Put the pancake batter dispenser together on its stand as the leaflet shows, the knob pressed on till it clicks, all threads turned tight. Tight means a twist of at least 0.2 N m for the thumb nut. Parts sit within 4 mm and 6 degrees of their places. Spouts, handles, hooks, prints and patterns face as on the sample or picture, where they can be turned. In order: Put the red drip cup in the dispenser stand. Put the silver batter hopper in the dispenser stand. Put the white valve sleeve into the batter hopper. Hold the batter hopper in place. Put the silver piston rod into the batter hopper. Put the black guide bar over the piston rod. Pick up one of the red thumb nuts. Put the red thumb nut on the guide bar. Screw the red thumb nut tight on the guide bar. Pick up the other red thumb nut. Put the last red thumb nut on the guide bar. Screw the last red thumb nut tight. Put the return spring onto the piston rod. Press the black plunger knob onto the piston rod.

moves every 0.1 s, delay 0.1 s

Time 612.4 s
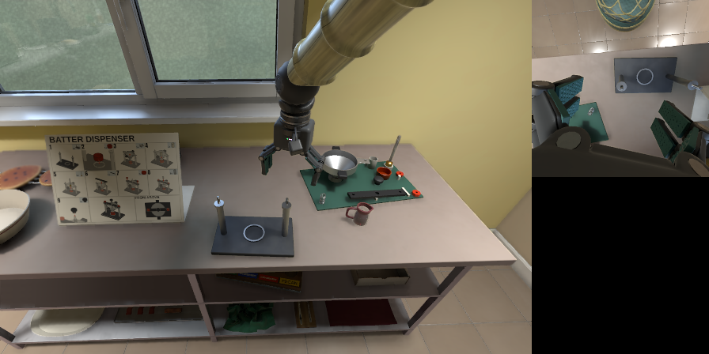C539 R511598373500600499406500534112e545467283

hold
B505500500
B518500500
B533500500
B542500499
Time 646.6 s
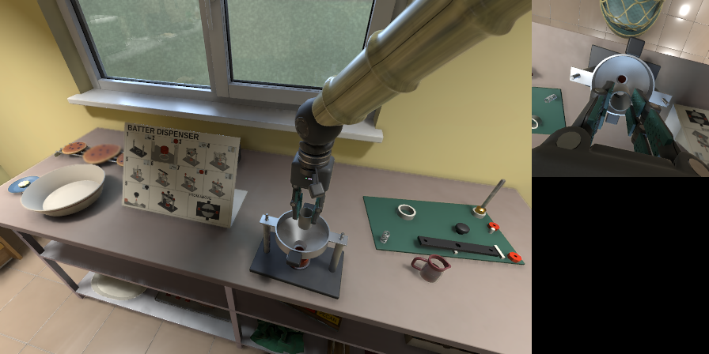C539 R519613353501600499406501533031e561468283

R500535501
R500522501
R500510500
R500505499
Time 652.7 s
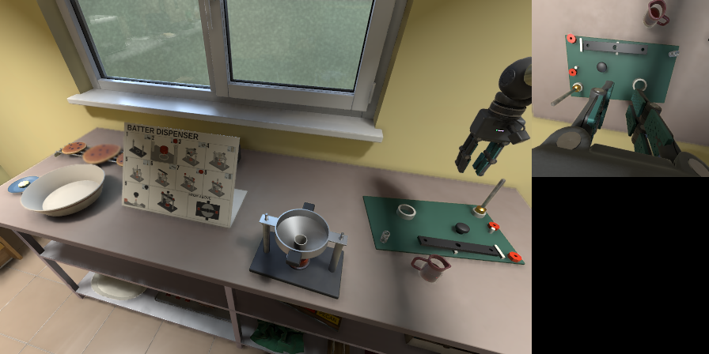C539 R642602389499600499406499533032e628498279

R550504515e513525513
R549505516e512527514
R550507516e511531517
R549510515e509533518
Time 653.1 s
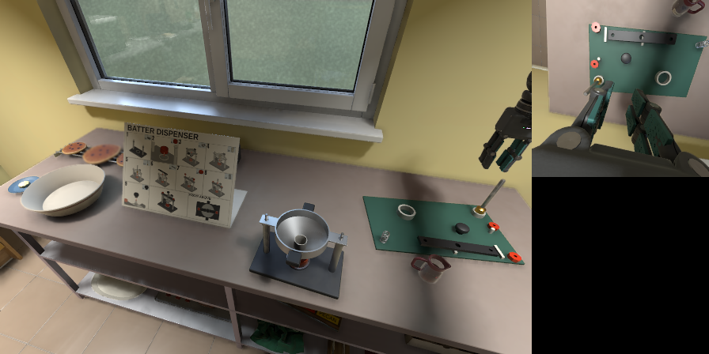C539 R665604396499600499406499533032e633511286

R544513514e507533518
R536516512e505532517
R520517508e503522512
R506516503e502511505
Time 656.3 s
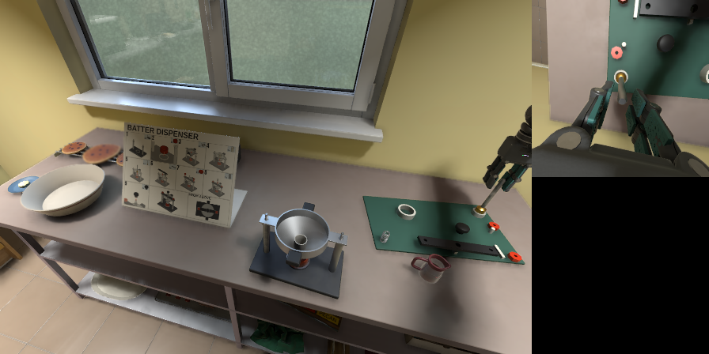C539 R681628401499600499406500533032e637532296

hold
hold
R499499500
hold
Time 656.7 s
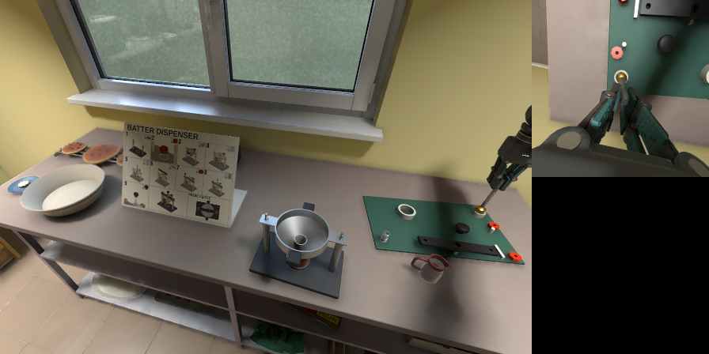C539 R681629401499600499406500533011e637532296

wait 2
R499489500
R498477500
R495467498e499484492
R489463496e498478489
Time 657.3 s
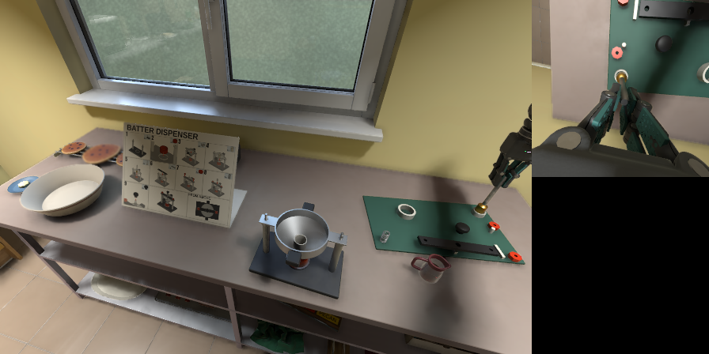C539 R680622401499600500406499533011e636528294

R476465493e495469485
R462470490e492464483
R454475488e489463482
R452478486e488465483
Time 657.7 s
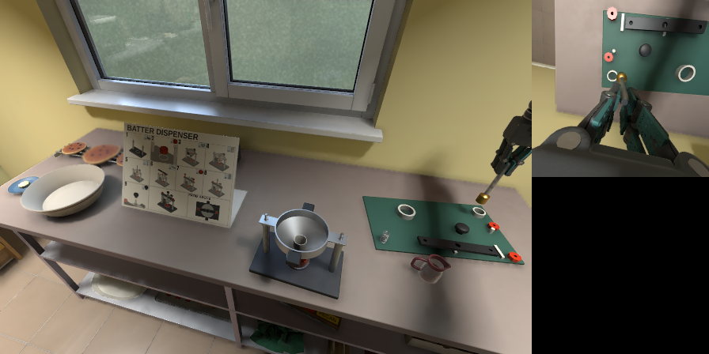C539 R668609398500600500406500533011e633512287

R452481486e487468484
R451483486499500500500e486470485
R450485486e486472486
R449485486
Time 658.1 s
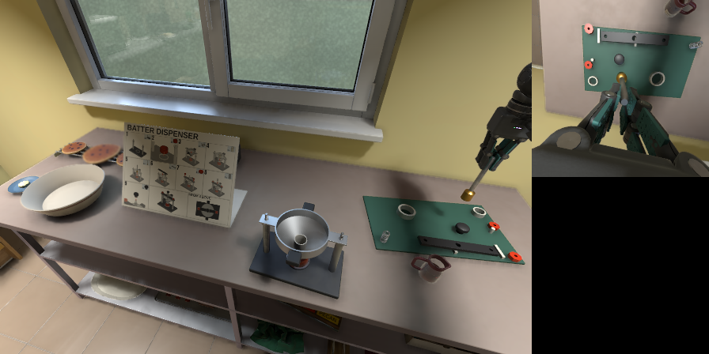C539 R647601392500600500406501533011e627498280

R449486486
R449487486
R449488486e483478489
R449488486e483480490
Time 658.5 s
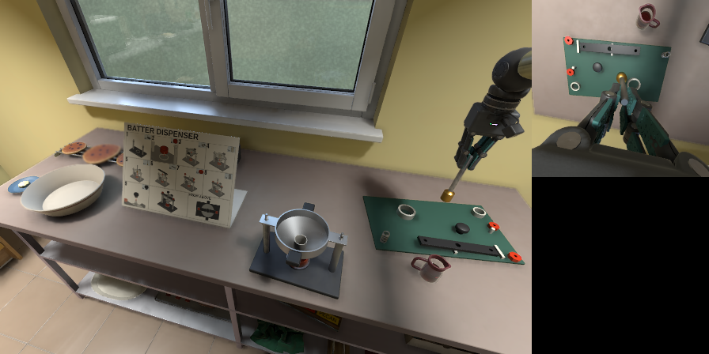C539 R625595386501600500406501533011e619487275

R449489485e481480491
R449489485e479480492
R449489486e479482493
R449490486e478483494
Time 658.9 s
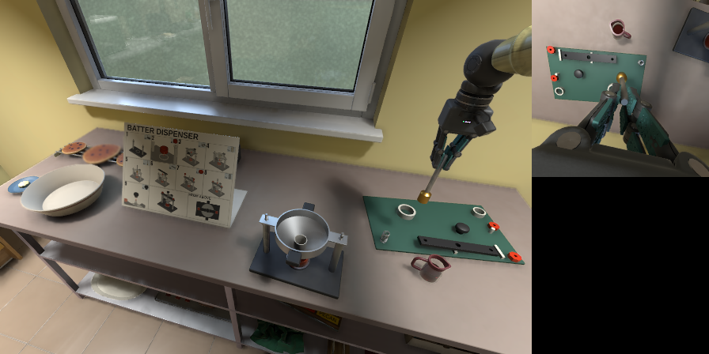C539 R603591379501600499406501533011e610478271

R449491486e477483494
R449492486e477484495
R448493486e476485495
R448493486500501501500e475486495
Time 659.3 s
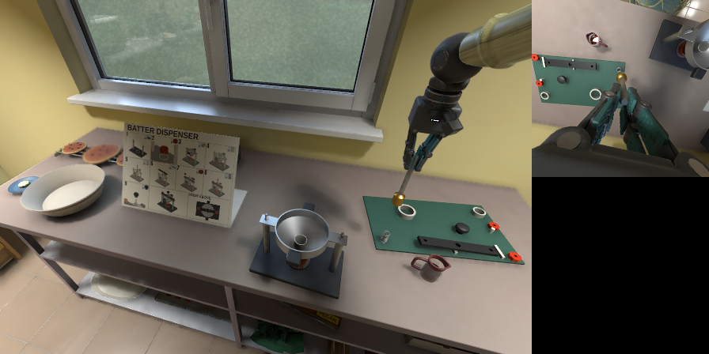C539 R580587373501600499406501533011e599471269

R449493485e475487496
R449494485e475488497
R448495486e474489498
R448496486e474490498
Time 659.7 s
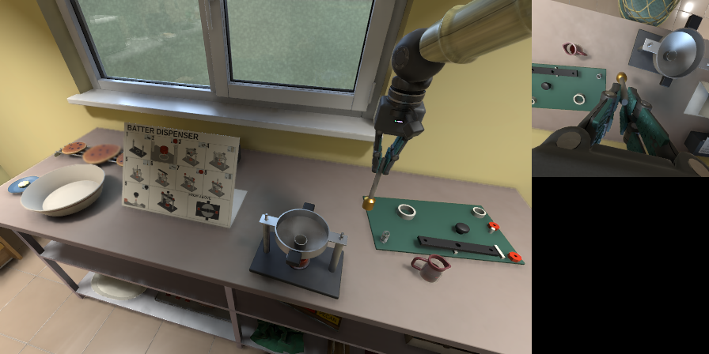C539 R558585367500600500406500534011e587465268

R449498485e473492499
R449499486e472493500
R448502486e471494502
R451507487e472496505
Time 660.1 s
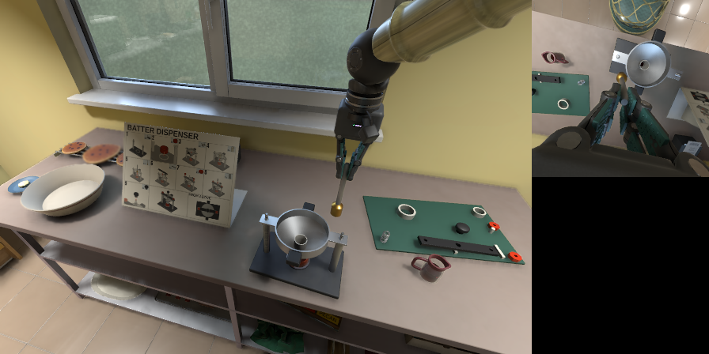C539 R535584360500600500406501534011e573461267

R462514490e476499508
R475520493e483502511
R488521497e491504512
R496518499e496505510
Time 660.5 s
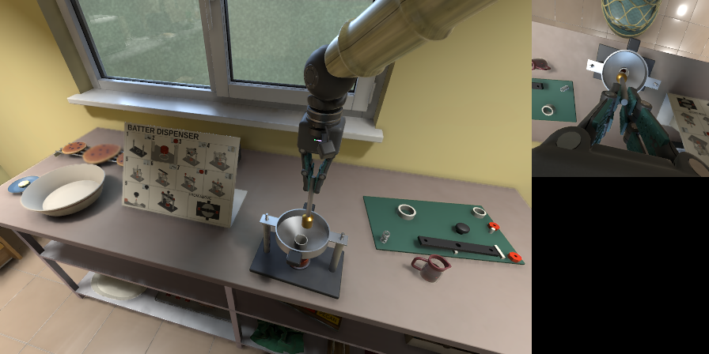C539 R520591356500600499406500534011e565462272

R500510500e499504506
R500504500e500502503
hold
hold
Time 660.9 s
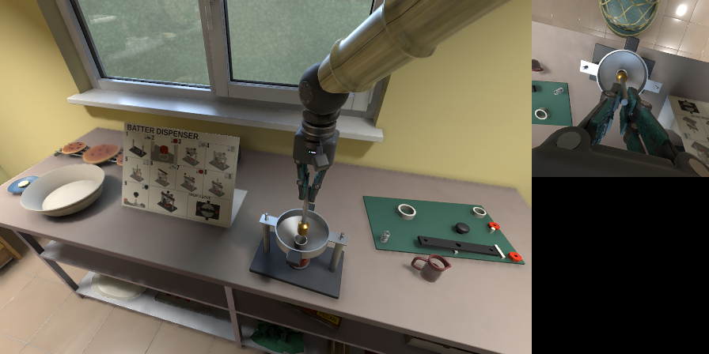C539 R520595356500600499406500534011e565463273

hold
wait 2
R501500499
hold
hold
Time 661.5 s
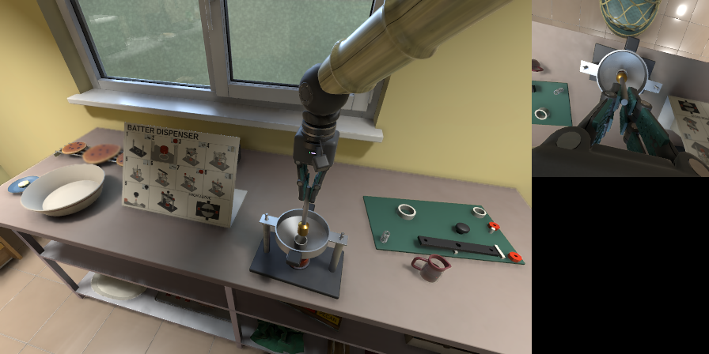C539 R520596356500600499406500534011e565463273

hold
R499505500
R498511500
R498513501
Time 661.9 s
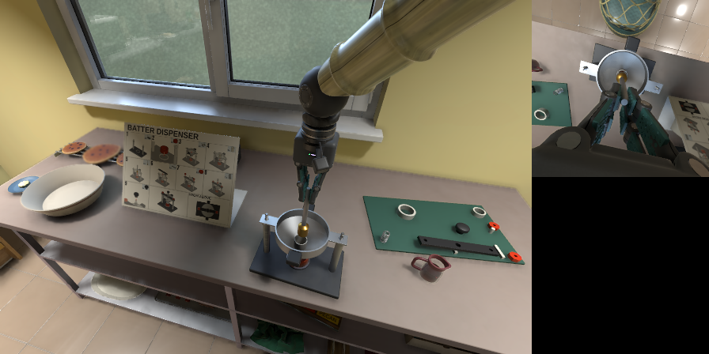C539 R520598356500600499406500534011e564463275

R499512501
R500512500
R500511499
R500512499
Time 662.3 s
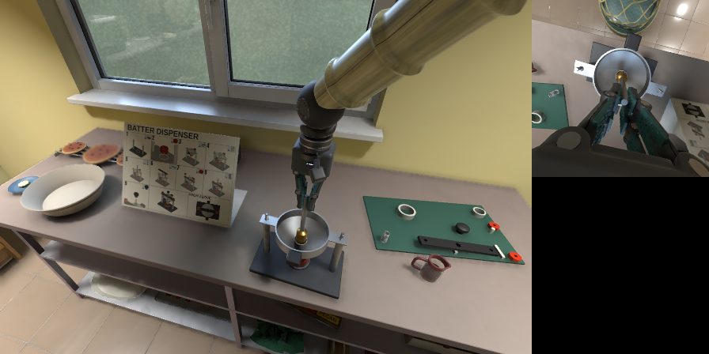C539 R520604356500600499406500534011e562465278

R500513499
R500513499
R500513499
R500513500
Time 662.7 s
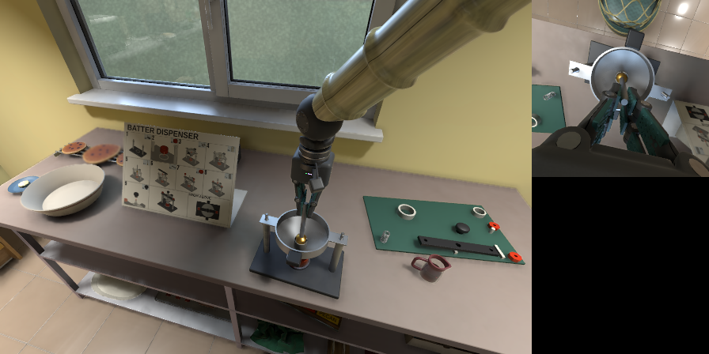C539 R520610356500600500406500534011e561467281

R500512500e500506509
R500508500e501504507
R500504500e500502504
hold
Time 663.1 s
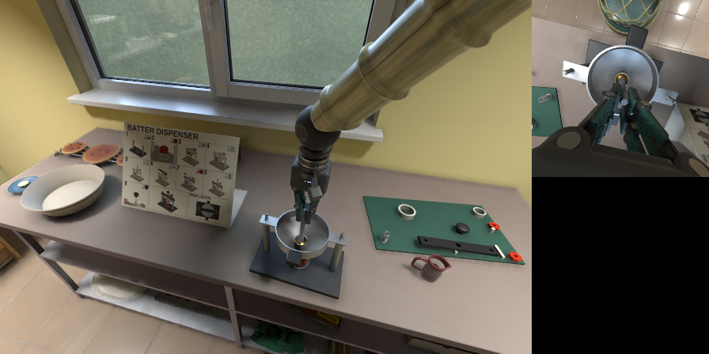C539 R520614356500600499406500534011e560468284

hold
hold
R500500500500500500521
hold
hold
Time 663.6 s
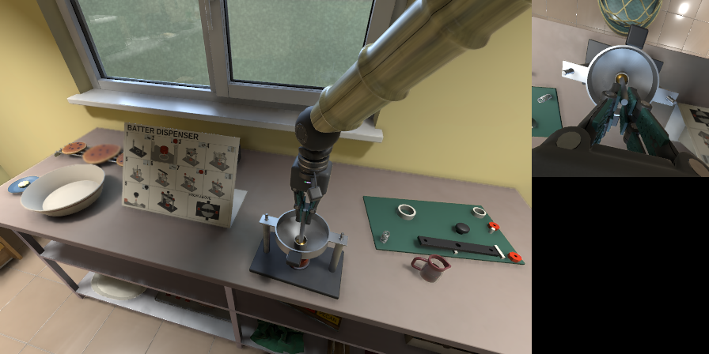C539 R520614356500600500406500534021e560469284

hold
R500493500
R500482499
R503472499500499500500
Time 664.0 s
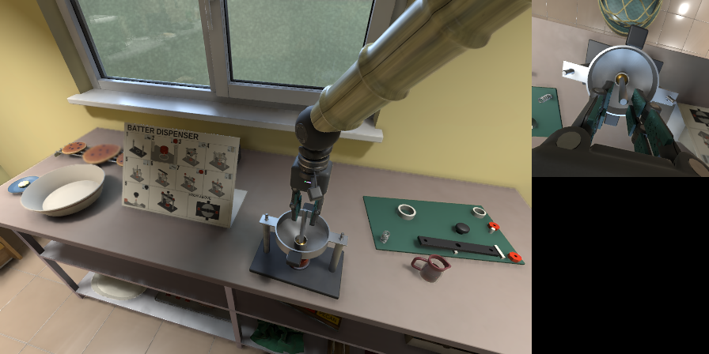C539 R520612356500600499406500534032e561467282

R510467500500496500500
R521471501500491500500
R536481502500486500500e543501487
R545492503500482500500e551508492
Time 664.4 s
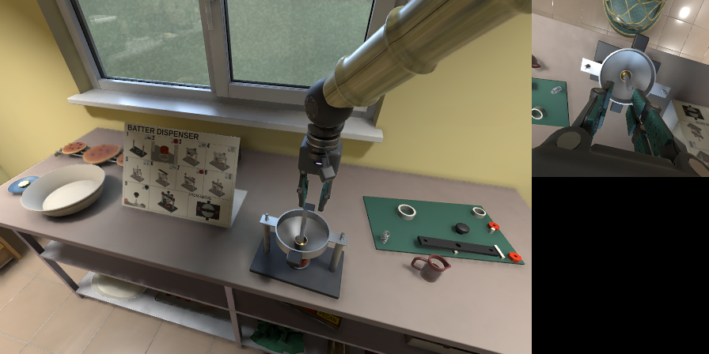C539 R527599356500600500403500525032e574465274

R548500503500481500500
R548504502500481500510
R547507502500481500500
R547509503500481499500e544517496
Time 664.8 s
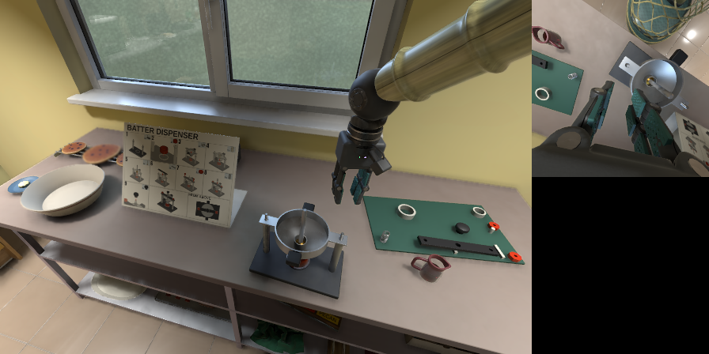C539 R548599357499600500400499496040e595470271

R548511503500481499500e543519495
R547512502500481499500e541520494
R546513502500481499500
R547514502500481500500
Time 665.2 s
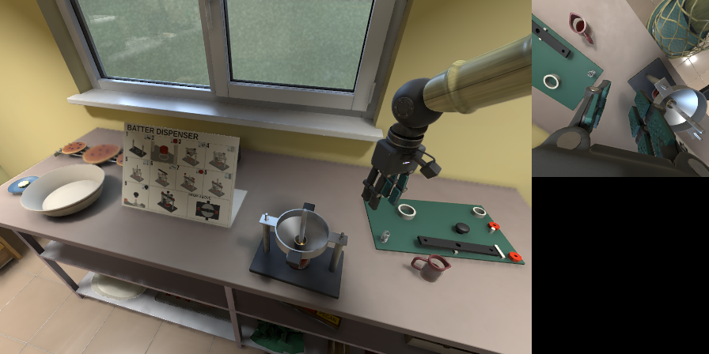C539 R569604358499600499406499467042e614479268

R548516503500481500500
R548517503500481499500e536525492
R547517502501481499500e535526491
R547518502501481499500e533526491
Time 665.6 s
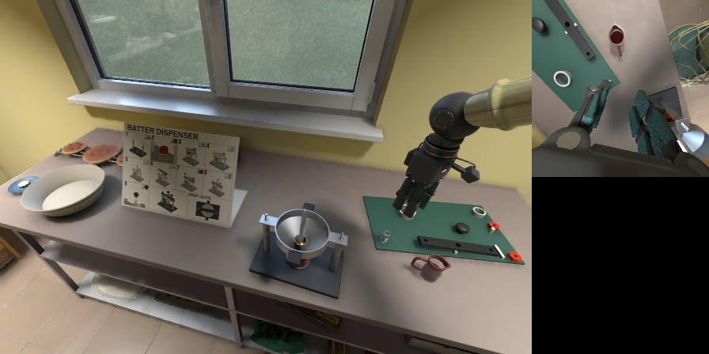C539 R590611359499600499420499440042e631491264

R547519502500481499500
R547520503500481500500
R547521503500481500500
R547523502501481499500e525529492
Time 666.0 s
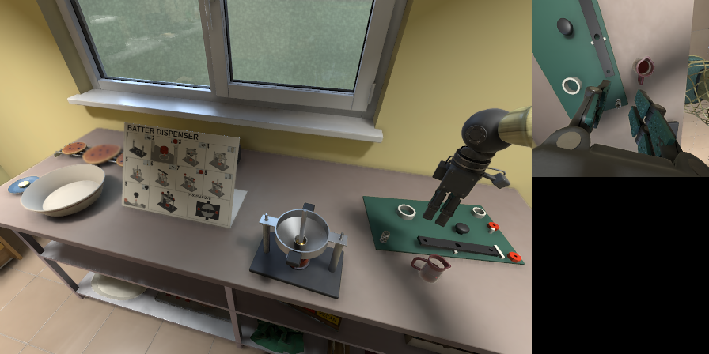C539 R612620360499600499441499420042e644503260

R547524502501481499500e524530492
R546526503500481499500e522530495
R546528503500481499500
R543531503501482499500
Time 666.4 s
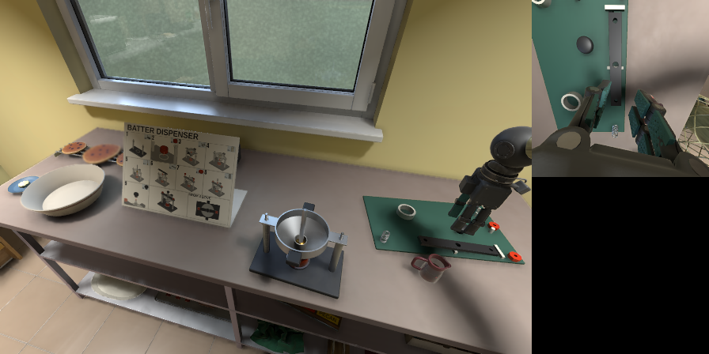C539 R633631361499600499467499406042e654517258

R539535502501484500500
R528533501500489500500
R513526501500495499500e506517504
R502516501501498499500e502509504
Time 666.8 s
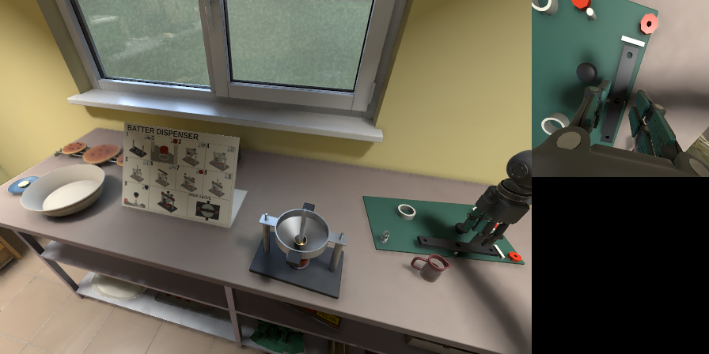C539 R648646361499600499486499401042e659527259

R499507501e500503503
R498502501e499500503
Re500500501
R499500500
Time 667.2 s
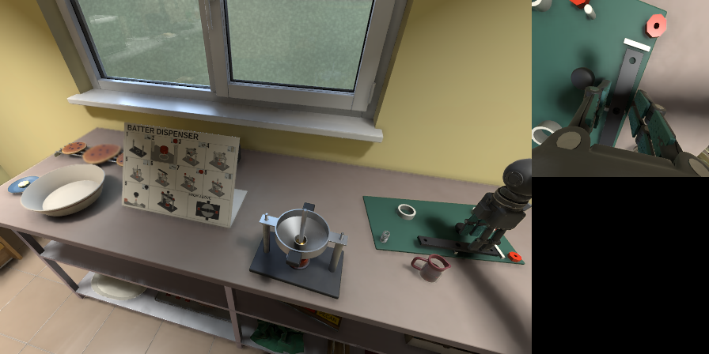C539 R648650362499600500487500401042e659528260

hold
R499499500
hold
hold
R499506499500500505500
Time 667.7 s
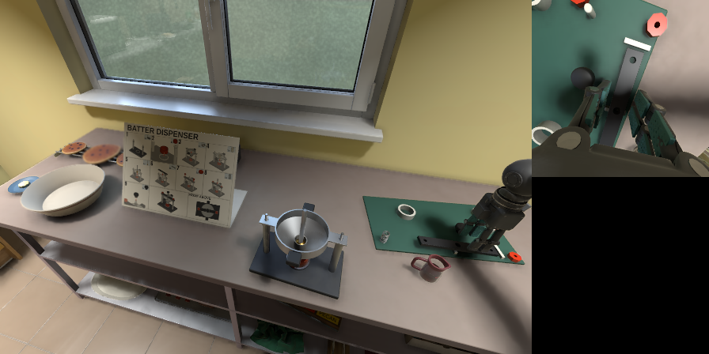C539 R648650362499600500487500401042e659528260

R497513498500500509500
R499515498500500506500
R500512499500500502500
R498507500
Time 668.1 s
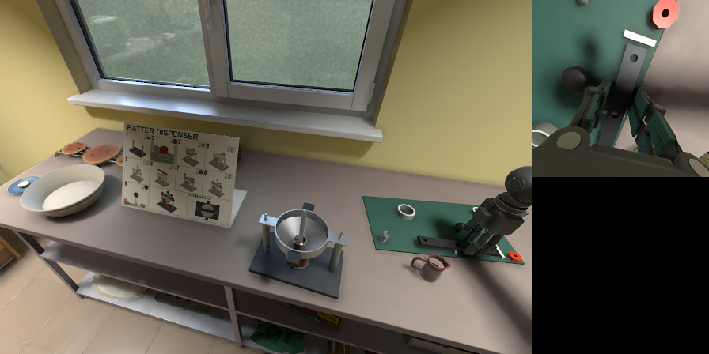C539 R647655361491600500487498401042e661534259

R498503500
hold
R500500500500500500460
R500500500500500500460
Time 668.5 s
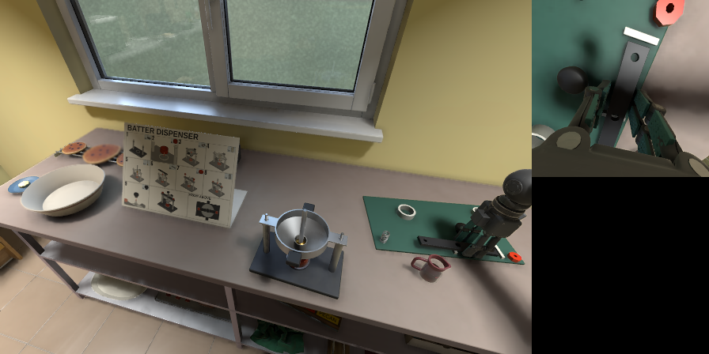C539 R647657361491600500487498401039e661535260

R499499500500500500461
hold
R499498500
R498489500
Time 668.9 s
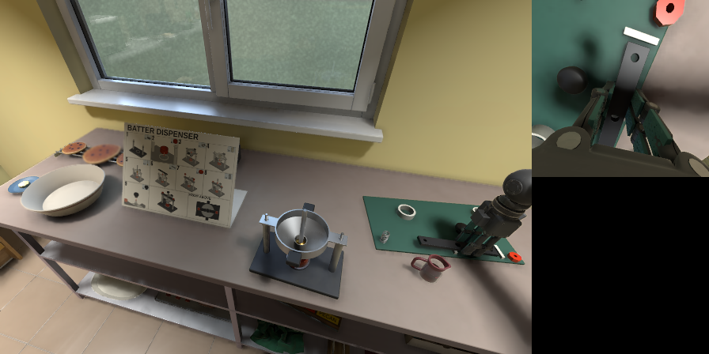C539 R647656361491600500487498401029e662535260

R495478500
R484468498500500499500e496483492
R471462497500501497500e492476493
R462462496499502496500
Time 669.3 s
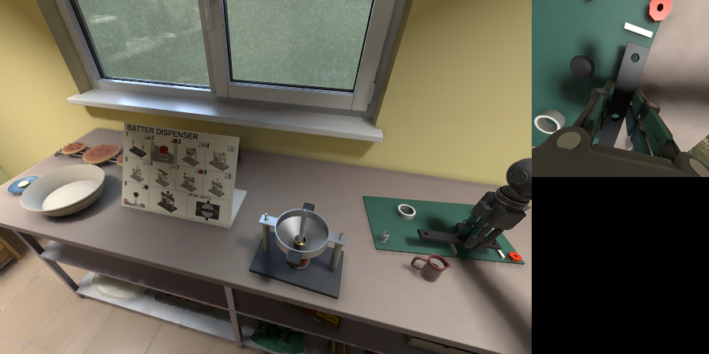C539 R640643361493600500487499401029e659526257

R458465496499502496500
R457468496499502496500
R456470496499502497500e482472505
R454471495500502498500e484476504
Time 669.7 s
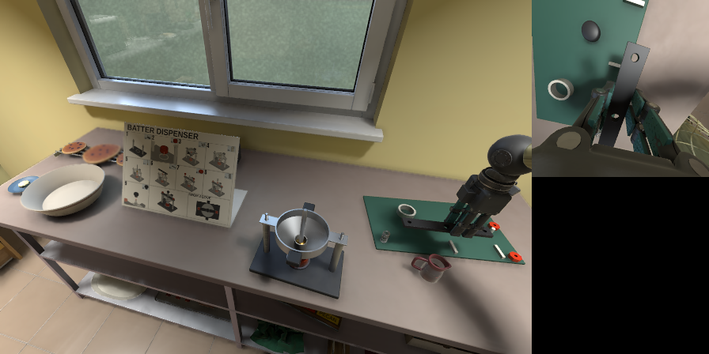C539 R622629359499600500483499401029e652512258

R454473495500502499500e483477504
R454473495500502500500e482478504
R453474496499502501500e481479506
R452474496499503501500e480479507
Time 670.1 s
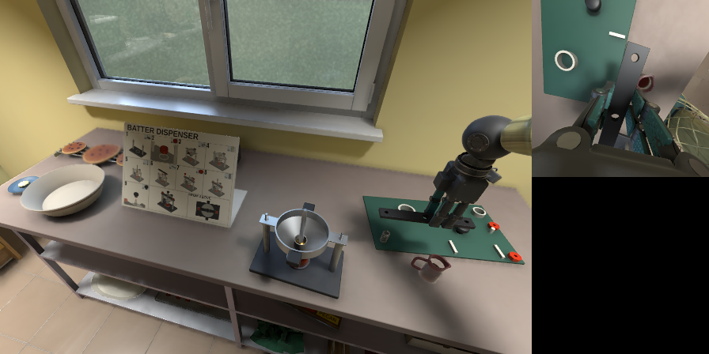C539 R601617357500600500480500402029e643502260

R451475496500503501500e479479507
R451476495500502501500e479480507
R451477495500502500500e478481508
R451478496500502500500
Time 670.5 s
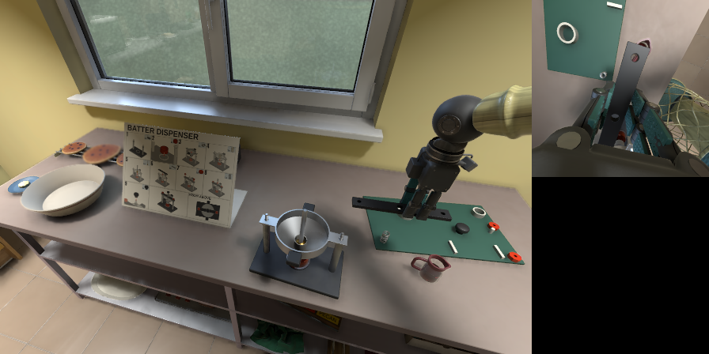C539 R580607355501600500476500403029e634493263

R450479495500503501500
R450480495500503501500
R449481495500502501500e473484510
R449483496499502501500e473486511
